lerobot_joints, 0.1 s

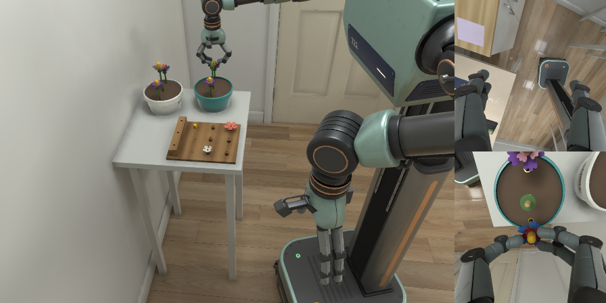R joints -4 64 86 64 -84 14, 402 -575 151, 0 0 -100, 95 -31 0, 19, tips 0 -19 129, 12 18 130, -12 18 130. L joints -14 120 130 -76 61 -50, 371 360 337, 0 0 -100, 0 -100 0, 126, tips 0 75 145, 12 -74 147, -12 -74 147. Torso joints 844. Base. Camera 586 713 931, -12 -71 -69, -98 19 -2
{"right_j1.pos": -3.9, "right_j2.pos": 63.9, "right_j3.pos": 85.7, "right_j4.pos": 64.0, "right_j5.pos": -84.3, "right_j6.pos": 14.2, "right_grip.pos": 15, "right_thumb_x.pos": 0.0, "right_thumb_y.pos": -18.7, "right_thumb_z.pos": 129.3, "right_index_x.pos": 11.5, "right_index_y.pos": 17.6, "right_index_z.pos": 130.3, "right_middle_x.pos": -11.5, "right_middle_y.pos": 17.8, "right_middle_z.pos": 130.3, "left_j1.pos": -13.8, "left_j2.pos": 119.5, "left_j3.pos": 129.9, "left_j4.pos": -75.8, "left_j5.pos": 60.6, "left_j6.pos": -50.2, "left_grip.pos": 100, "left_thumb_x.pos": 0.0, "left_thumb_y.pos": 75.1, "left_thumb_z.pos": 145.4, "left_index_x.pos": 11.5, "left_index_y.pos": -74.1, "left_index_z.pos": 146.5, "left_middle_x.pos": -11.5, "left_middle_y.pos": -74.1, "left_middle_z.pos": 146.5, "t1.pos": 844.4, "forward.pos": 0.0, "left.pos": 0.0, "turn_left.pos": 0.0}

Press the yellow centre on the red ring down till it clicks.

{"right_j1.pos": -3.5, "right_j2.pos": 64.8, "right_j3.pos": 86.1, "right_j4.pos": 65.1, "right_j5.pos": -85.7, "right_j6.pos": 14.6, "right_grip.pos": 12, "right_thumb_x.pos": 0.0, "right_thumb_y.pos": -15.2, "right_thumb_z.pos": 128.8, "right_index_x.pos": 11.5, "right_index_y.pos": 14.6, "right_index_z.pos": 129.8, "right_middle_x.pos": -11.5, "right_middle_y.pos": 14.8, "right_middle_z.pos": 130.4, "left_j1.pos": -13.8, "left_j2.pos": 119.5, "left_j3.pos": 129.9, "left_j4.pos": -75.7, "left_j5.pos": 60.6, "left_j6.pos": -50.2, "left_grip.pos": 100, "left_thumb_x.pos": 0.0, "left_thumb_y.pos": 75.2, "left_thumb_z.pos": 145.4, "left_index_x.pos": 11.5, "left_index_y.pos": -74.1, "left_index_z.pos": 146.5, "left_middle_x.pos": -11.5, "left_middle_y.pos": -74.1, "left_middle_z.pos": 146.5, "t1.pos": 844.3, "forward.pos": 0.0, "left.pos": 0.0, "turn_left.pos": 0.0}
